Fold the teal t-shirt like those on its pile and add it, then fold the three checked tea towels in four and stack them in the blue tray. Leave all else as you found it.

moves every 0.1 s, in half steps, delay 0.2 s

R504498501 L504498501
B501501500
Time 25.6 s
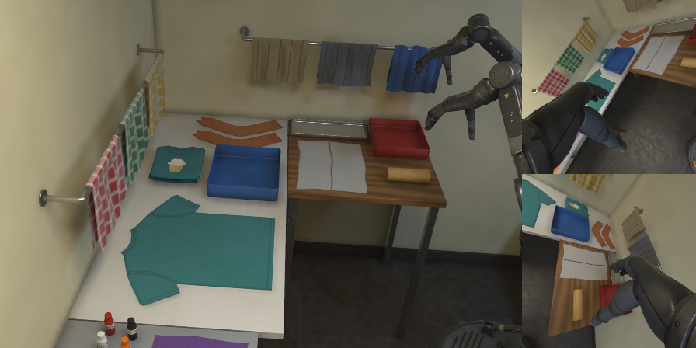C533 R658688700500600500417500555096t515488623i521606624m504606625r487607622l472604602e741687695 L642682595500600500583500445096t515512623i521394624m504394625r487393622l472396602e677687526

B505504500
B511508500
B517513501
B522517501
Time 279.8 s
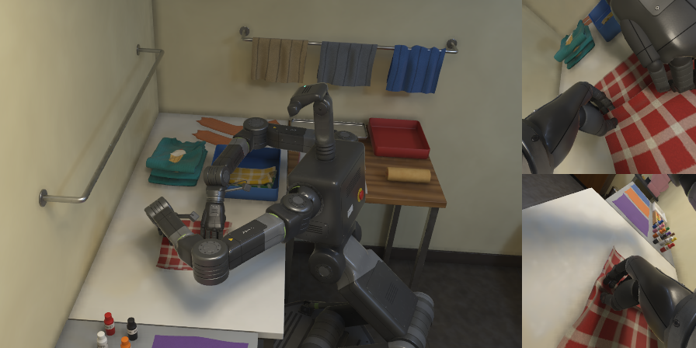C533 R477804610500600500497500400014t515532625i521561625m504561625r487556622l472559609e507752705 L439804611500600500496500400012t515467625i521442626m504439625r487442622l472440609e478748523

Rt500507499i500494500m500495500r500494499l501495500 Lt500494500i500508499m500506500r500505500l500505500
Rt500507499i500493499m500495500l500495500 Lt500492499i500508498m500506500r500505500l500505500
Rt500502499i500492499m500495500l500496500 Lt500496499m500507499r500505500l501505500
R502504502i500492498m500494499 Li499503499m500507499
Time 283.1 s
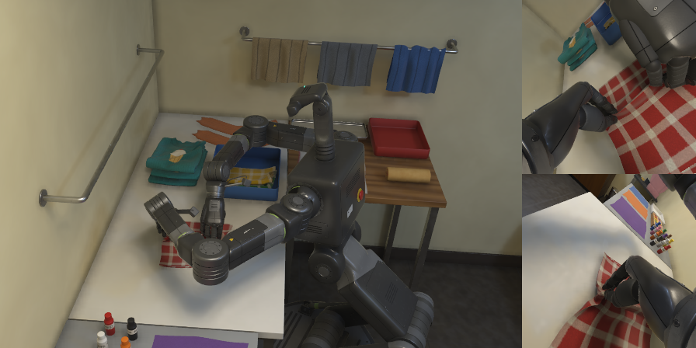C533 R477799610500600500497500400000t510538624i518549625m504552626r487547621l472549609e507749705 L439799611500600500496500400000t516463626i523450626m505449625r487453622l473452609e478747523

R504468501 L502466500
R504470501 L502468500
R504474501 L502474500
R504478501 L502478502
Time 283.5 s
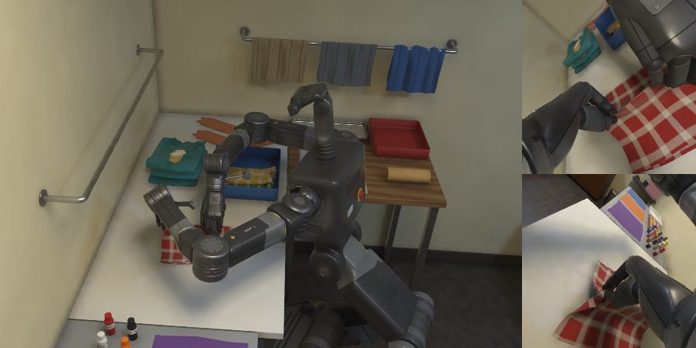C533 R477793610500600500497500400000t510538624i518549625m504552626r487547621l472549609e507746705 L439793611500600500496500400000t516463626i523450626m505449625r487453622l473452609e478744523

R504486501 L502486502
hold
hold
hold
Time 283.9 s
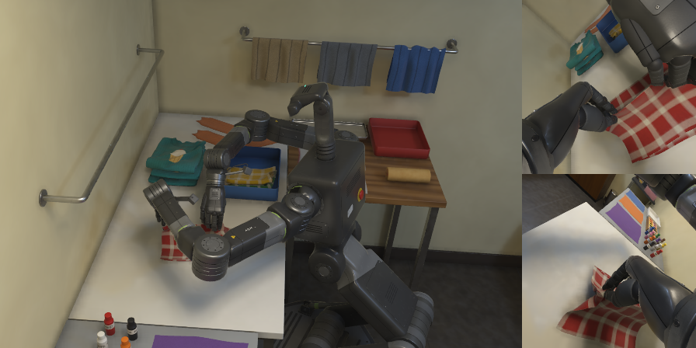C533 R477788610500600500497500400000t510538624i518549625m504552626r487548621l472549609e507744705 L439788611500600500496500400000t516463626i523450626m505449625r487453622l473452609e478743523

R504482501 L502482500
R504464503e501472496 L502464500
R504446503e505448497 L503444505500498500500
R505436507e507446497 L505434507
R508426512e507464503 L506426509
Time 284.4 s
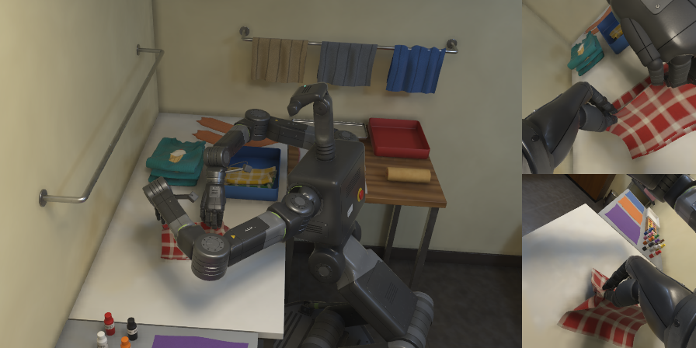C533 R477786610500600500497500400000t510538624i518549625m504552626r487548621l472549609e507742705 L439786611500600500496500400000t516463626i523450626m505449625r487453622l473452609e478743523

R511424518e507472505 L509424516
R519430528e513472519 L517426530
R525436539e519468530 L525434541500502500500
R532446549500502500500 L531444551
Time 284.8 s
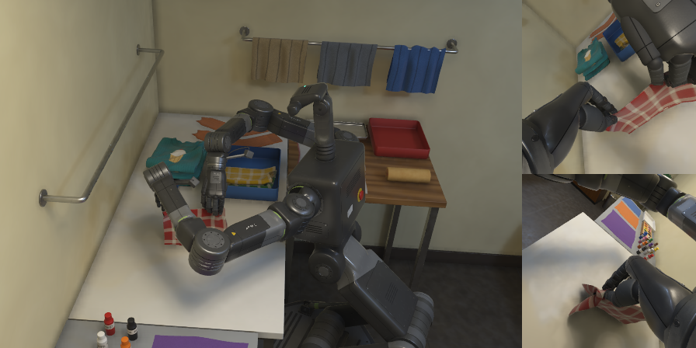C533 R478773611500600500497500400000t510538624i518549625m504552626r487548621l472549609e509733706 L439773612500600500497500400000t516463626i523450626m505449625r487453622l473452609e477739525

R534452555 L534450557
R538462558 L537460562500502500500e481466537
R540468560 L539468564
R543474561500502500500 L541476565
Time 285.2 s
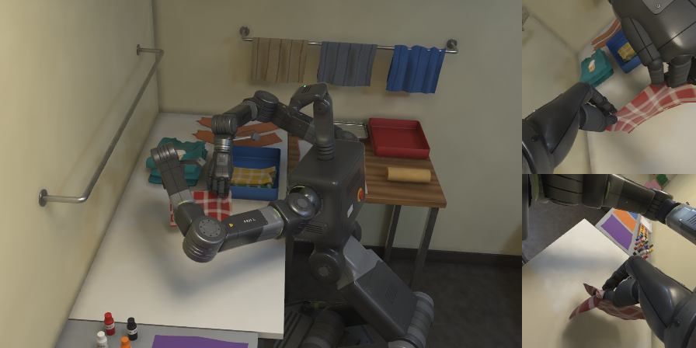C533 R483760621500600500496500400000t510538624i518549625m504552626r487548621l472549609e514728714 L445760622500600500496500400000t516463626i523450626m505449625r487453622l473452609e473734531

R545480563 L543482565500502500500
R545484563e540498556 L545484565
R545488563e543498555 L545486565e486470544
R547488564 L547488566
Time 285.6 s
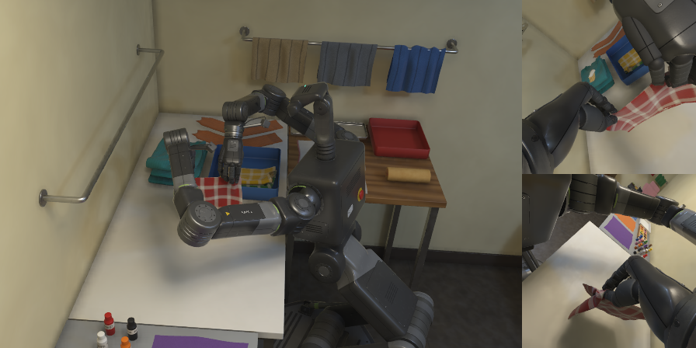C533 R491755633499600500495500400000t510538624i518549625m504552626r487548621l472549609e521727726 L453755635500600500495500400000t516463626i523449626m505449625r487453622l473452609e469728539

R549488566 L546488568
R547492566500502498500 L544492567
R544494567 L544494569500502500500
R542496567e558512550 L542496569e490474563
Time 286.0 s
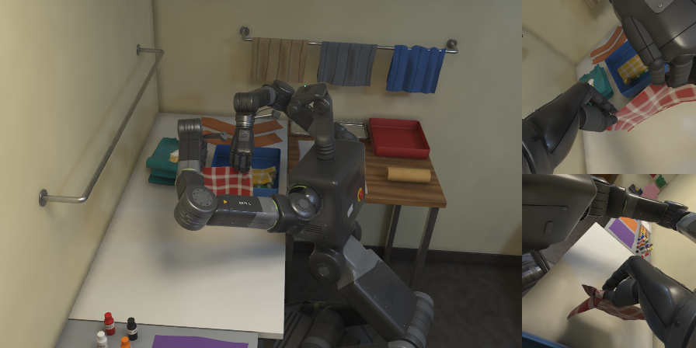C533 R500753646499600500495500400000t510538624i518549625m504552626r487548621l472549609e530728737 L461753648500600500495500400000t516463626i523449626m505449625r487453622l473452609e466722549

R542496569 L540496571e494470564
R538498568 L538496570e496472562
R536498566 L534498567e496478562
R532498559 L529500560e499482559
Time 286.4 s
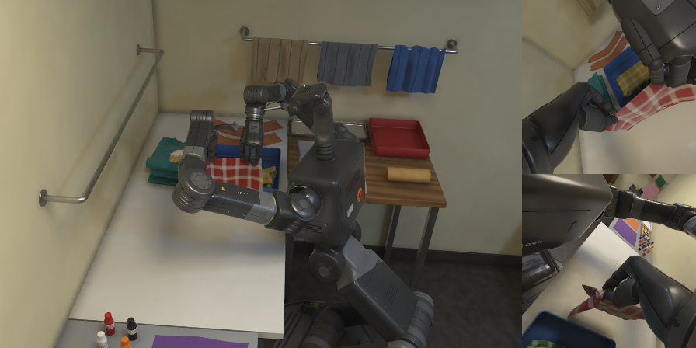C533 R508752659500600500494500400000t510538624i518549625m504552626r487548621l472549609e541730747 L470752662500600499494499400000t516463626i523449626m505449625r487453622l473452609e464716561

R527498554 L525500553
R522498545 L520498546
R516498534 L516498536
R511498518502500500500 L508500520
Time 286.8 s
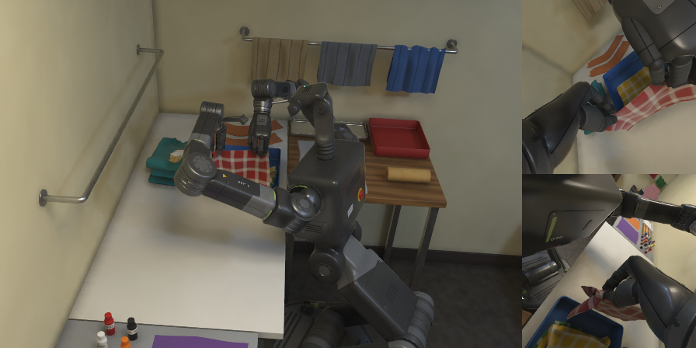C533 R514752670500600499494499400000t510538624i518549625m504552626r487548621l472549609e552734754 L475752673500600499494499400000t516463626i523449626m505449625r487453622l473452609e464712573

hold
hold
hold
hold
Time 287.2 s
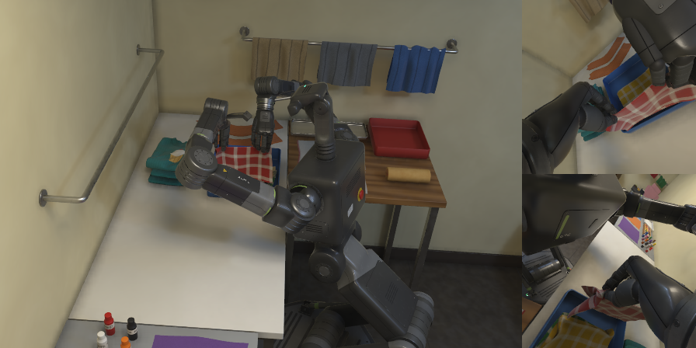C533 R516752677500600500494500400000t510538624i518549625m504552626r487548621l472549609e557736756 L478752680500600499494499400000t516463626i523449626m505449625r487453622l473452609e464711579

hold
hold
hold
hold
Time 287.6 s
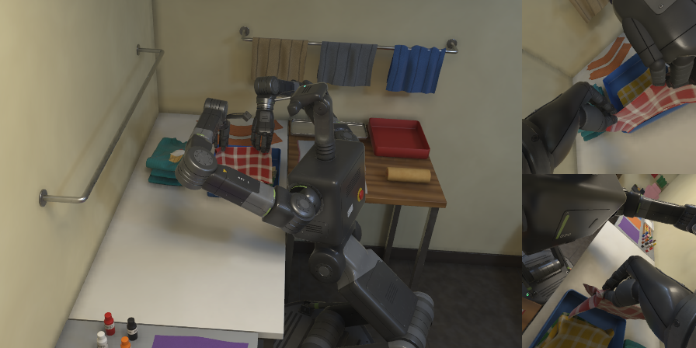C533 R516752677500600500494500400000t510538624i518549625m504552626r487548621l472549609e557736756 L478752679500600500494500400000t516463626i523449626m505449625r487453622l473452609e464711579

hold
hold
hold
hold
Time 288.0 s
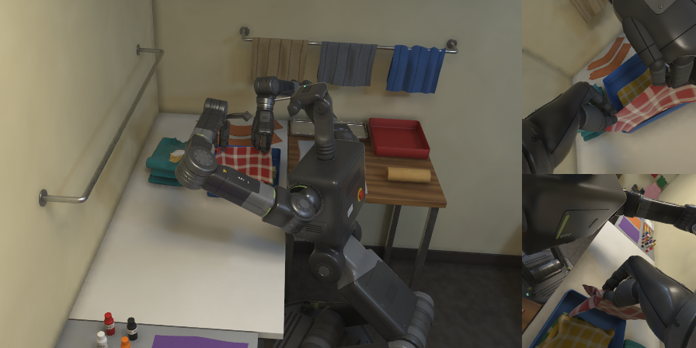C533 R516752677500600500494500400000t510538624i518549625m504552626r487548621l472549609e557736756 L478752679500600500494500400000t516463626i523449626m505449625r487453622l473452609e464711579

hold
hold
hold
hold
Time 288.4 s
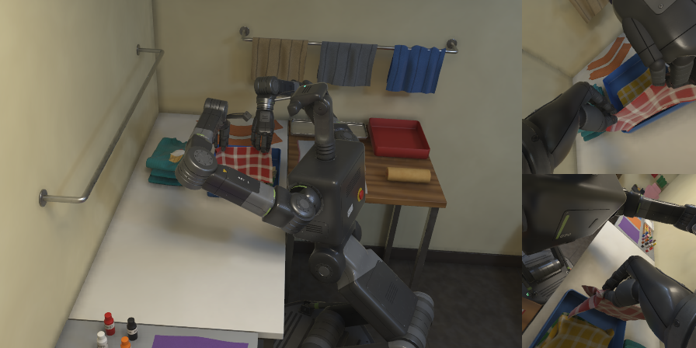C533 R516752677500600500494500400000t510538624i518549625m504552626r487548621l472549609e557736756 L478752679501600500494500400000t516463626i523449626m505449625r487453622l473452609e464711579

hold
hold
hold
hold
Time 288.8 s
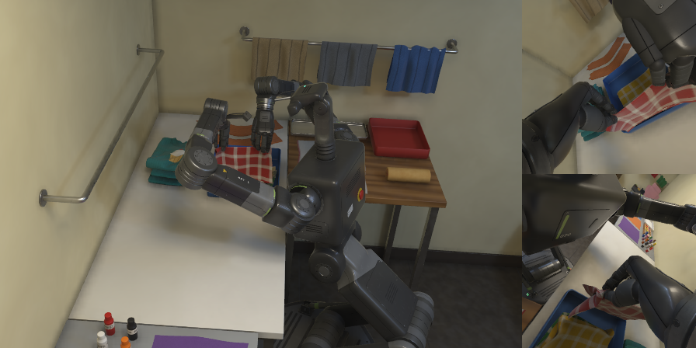C533 R516752677500600500494500400000t510538624i518549625m504552626r487548621l472549609e557736756 L478752679501600500494500400000t516463626i523449626m505449625r487453622l473452609e464711579

R502498513 L500496510
R503498527 L501496527
R506498544 L504498543
R506498552 L504500554
R507500560e544512514 L505500560e509492559
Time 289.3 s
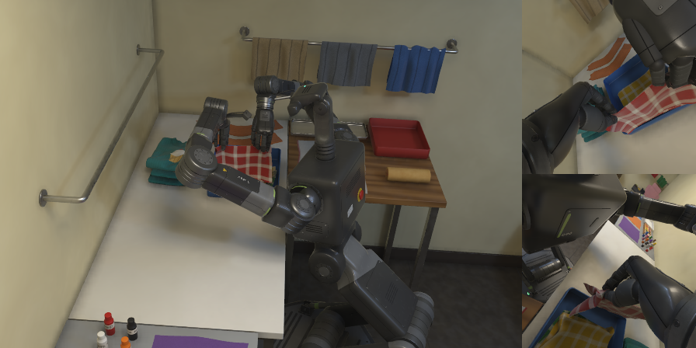C533 R516752679500600500494500400000t510538624i518549625m504552626r487548621l472549609e559737757 L478752682501600500494500400000t516463626i523449626m505449625r487453622l473452609e464711581

R506498564e544510512 L504500564502500502500
R508498567e546512513 L506498566
R508500567e539512509 L506500566
R506500566 L504500566
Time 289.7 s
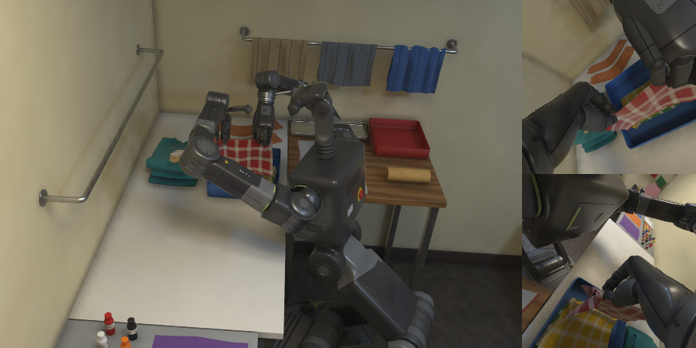C533 R517752691500600500494500400000t510538624i518549625m504552626r487548621l472549609e567739760 L479752694500600500494500400000t516463626i523449626m505449625r487453622l473452609e465710593

R506500566 L502500565
R506500564 L504500564
R506502564 L504502564
R506502564 L504502564
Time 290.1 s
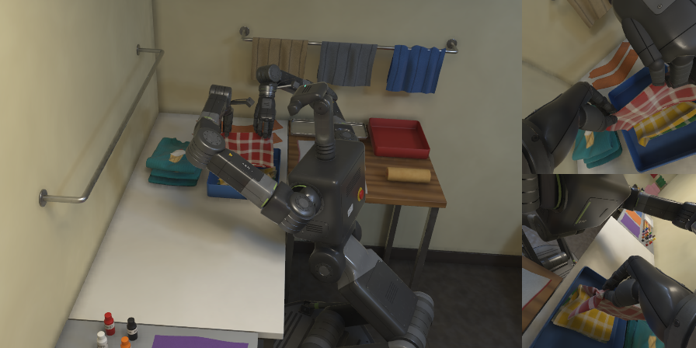C533 R518753705500600500494500400000t510538624i518549625m504552626r487548621l472549609e574742762 L480753708500600500494500400000t516463626i523449626m505449625r487453622l473452609e468711606

R506506566 L504508566e530516567
R504516564 L505516562e530520567
R505526558 L503526558e527528560
R504542543 L502540543e513542547
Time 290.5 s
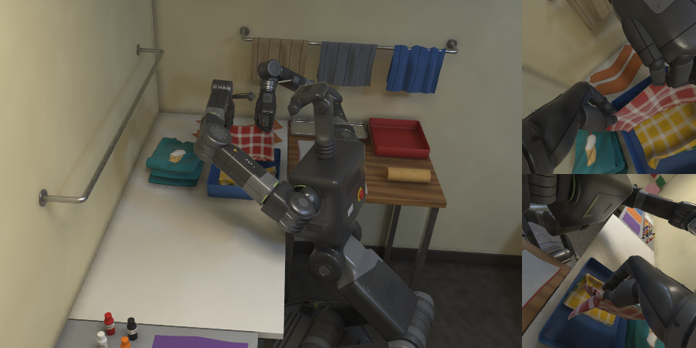C533 R519754719500600500494500400000t510538624i518549625m504552626r487548621l472549609e580744762 L481754721500600500494500400000t516463626i523449626m505449625r487453622l473452609e473714620

R502552531 L500552531e502546533
R501562514e526520501 L499560514
R502562502e529512499 L500562502
R502550488e520508500 L501548486e481532490
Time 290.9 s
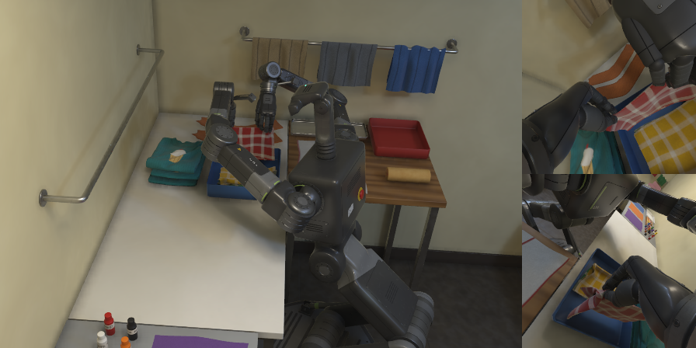C533 R520762729500600500494500400000t510538624i518549625m504552626r487548621l472549609e585748763 L481762731500600500494500400000t516463626i523449626m505449625r487453622l473452609e477721629

R501534476 L499534473e473534483
R498520465 L497520463
R498510459 L496508458
R498508457 L496506457
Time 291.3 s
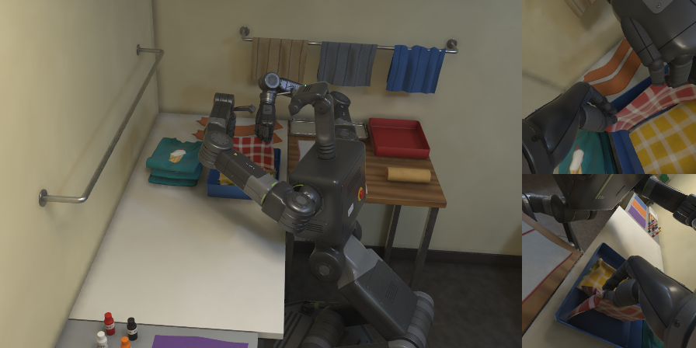C533 R520772728500600500494500400000t510538624i518549625m504552626r487548621l472549609e588750763 L482772730500600500494500400000t516463626i523449626m505449625r487453622l473452609e473728628

R498506457 L496506457
R498508459 L496508458
R500510459 L498510459
R500514459 L498512459
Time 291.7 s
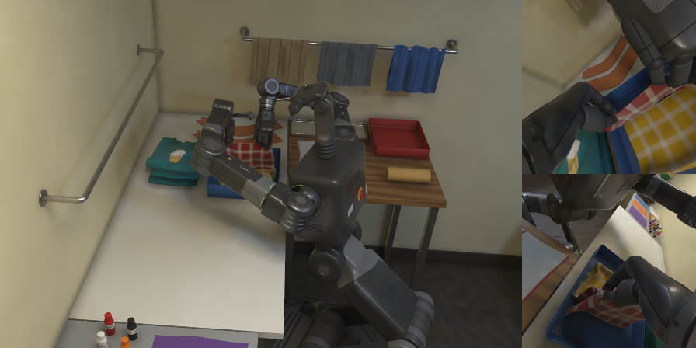C533 R519774721500600500494500400000t510538624i518549625m504552626r487548621l472549609e587750763 L481774723500600500494500400000t516463626i523449626m505449625r487453622l473452609e468728621

R499516461 L497514461
R499512473 L497510473
hold
hold
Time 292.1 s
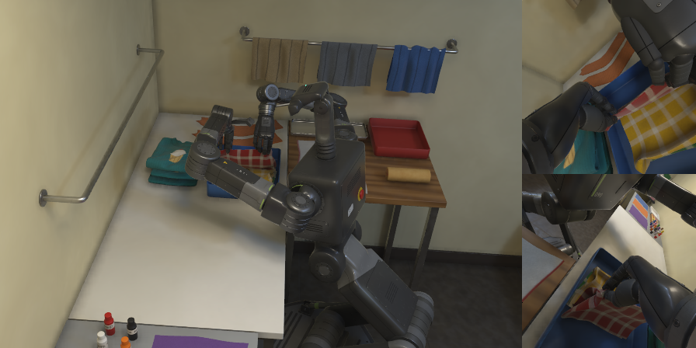C533 R519777713500600500494500400000t510538624i518549625m504552626r487548621l472549609e585751763 L480777716500600500494500400000t516463626i523449626m505449625r487453622l473452609e464728614

hold
hold
R501504486 L499502486
R501510476 L499510475
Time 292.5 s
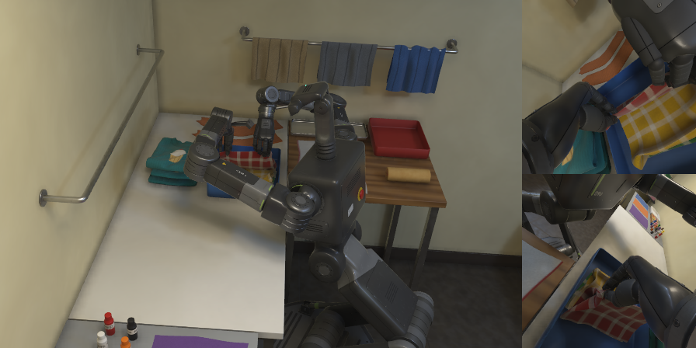C533 R519778712500600500494500400000t510538624i518549625m504552626r487548621l472549609e585752763 L480778715500600500494500400000t516463626i523449626m505449625r487453622l473452609e464729613

R500520467 L498520467e488504475
R499526463 L497524463e487502469
R500532459 L498530459e487506471
R500534457 L496532458e486510467
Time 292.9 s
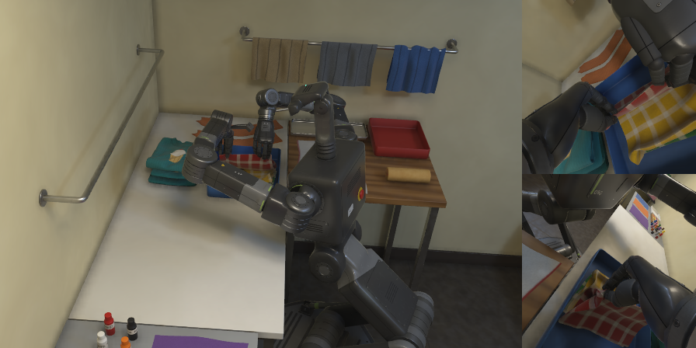C533 R519780709500600500494500400000t510538624i518549625m504552626r487548621l472549609e584752763 L480781712500600500494500400000t516463626i523449626m505449625r487453622l473452609e462729610

R500536459 L498538459e486514467
R499538461 L497536461e487516471
R500536465 L498534465e489516473
R500534469 L498532469e492514480
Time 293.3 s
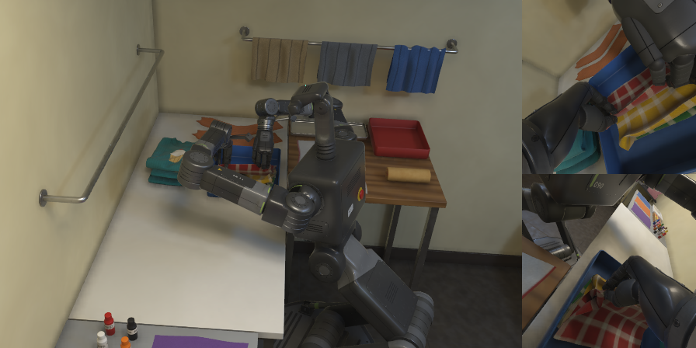C533 R518787702500600500494500400000t510538624i518549625m504552626r487548621l472549609e581755762 L480787704499600500494500400000t516463626i523449626m505449625r487453622l473452609e460731604

R501526476 L499526475e493512482
R500522480 L498522479e495508485
R501512486 L499510486
L500502492
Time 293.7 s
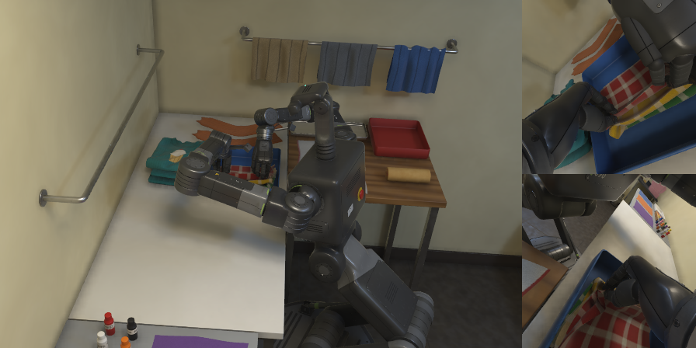C533 R518794697500600500494500400000t510538624i518549625m504552626r487548621l472549609e579757762 L479794699500600500494500400000t516463626i523449626m505449625r487453622l473452609e458733600

hold
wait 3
R501500494t507521492i502490496m500494496r500502500l500502500 L499500494t501476490i497512495m500504497r500498500l499497500
R501502492t506507497i502501499m500503498r500509501l499509501 L500500492t500490495i498500499m499496499r500492500l499493501
R502502490t505493500i502514502m500512500r500515501l499515501 L500502490t499505498i498488500m499487500r500480502l498481501
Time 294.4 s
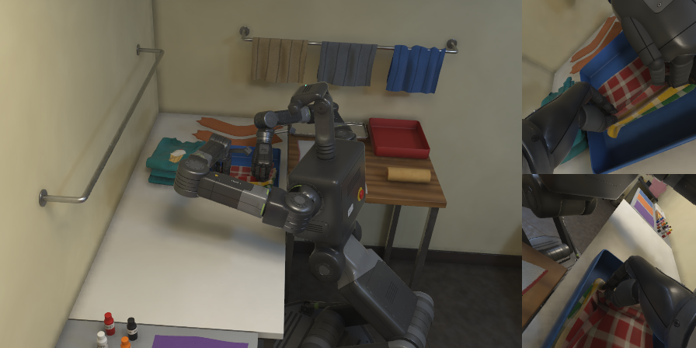C533 R518796695500600500494500400000t510538624i518549625m504552626r487548621l472549609e578758762 L479796698500600500494500400000t516463626i523449626m505449625r487453622l473452609e458734599

R502502490t504488500i500517501m500513499r500517501l500516500 L500500490t499510499i499485500m500486500r500486500l500485500
R500500490t504486501i500518500m500512500r501511499 L502500490t500513501i499483500m500487501r501492499
R500498490t501491501i500512499m500505500l501507499 L502498490t500509501i500492500m500494501r500495499l501494499
R500496492t500497500i500506499r500502499 L502496490t500503500i500499499m500499500
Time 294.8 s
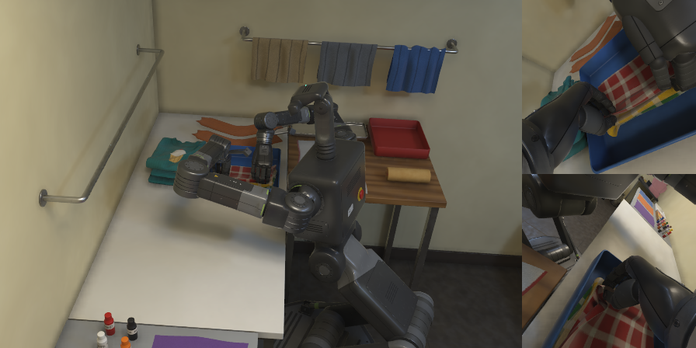C533 R518797694500600500494500400010t514535624i521559626m504562626r487561622l472562610e578759762 L479797697500600500494500400011t515465623i521440626m504439625r487438623l471437610e457734598

R500492492i500499500 L500490492m500501500
R500474492t500501500i500497500 L501474494r500499500
R501454494i500497500 L501454494
R501434496 L503434496
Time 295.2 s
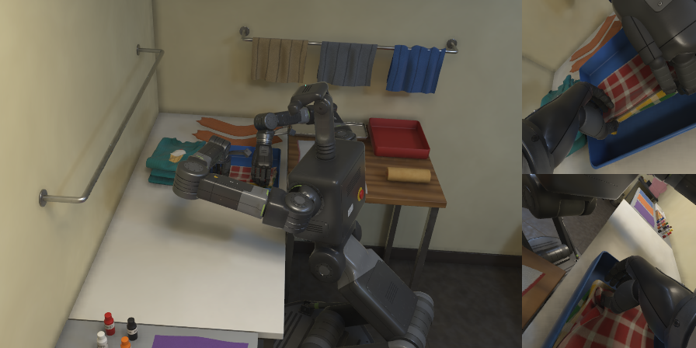C533 R518796693500600500494500400026t515527624i521570625m504567626r487567621l472569609e577759762 L479796695500600500494500400025t515473624i521433625m504433625r487433622l472431609e457734596

R502422500e491466502 L502420500
R503412505 L499410504e512458502
R505410507500498500500 L497410506500496500500e513458505
R502420509500492500500 L497420504500486500500
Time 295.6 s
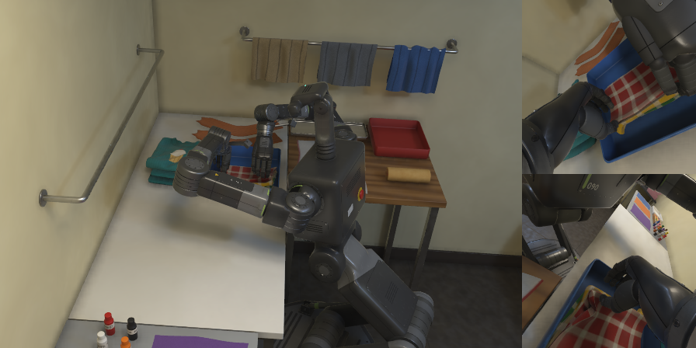C533 R518785693500600500494500400024t515527624i521567625m504567626r487567621l472569609e575754762 L479785695500600500494500400024t515473624i521434625m504434625r487433622l472431609e458729595

R500434510500484500500 L496434501500474500500
R499450514500480498500 L494448499500468500500
R499452518500478498500 L490452498500466500500e521452498
R496460520500480500500 L486460497500468500500e521456498
